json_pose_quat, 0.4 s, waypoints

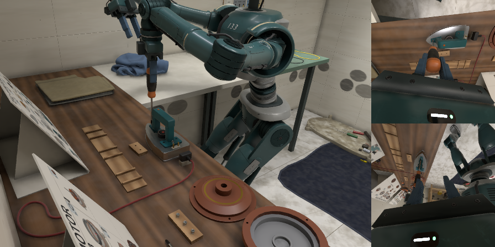R 475 9 316, -33 44 -83, -60 -78 -17, 50. L 427 206 223, 1 0 -100, -13 99 0, 28. Base. Camera 494 1134 558, -17 -86 -48, -98 17 4
{"right": {"position": [0.475, 0.009, 0.316], "rotation": [0.168, -0.913, 0.288, 0.235], "gripper": 0.050}, "left": {"position": [0.427, 0.206, 0.223], "rotation": [0.004, -0.066, 0.998, -0.001], "gripper": 0.028}, "base": [0.000, 0.000, 0.000]}

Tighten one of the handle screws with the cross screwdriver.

{"right": {"position": [0.475, 0.009, 0.315]}, "left": {"position": [0.424, 0.207, 0.229], "rotation": [0.000, -0.116, 0.993, 0.001], "gripper": 0.008}}
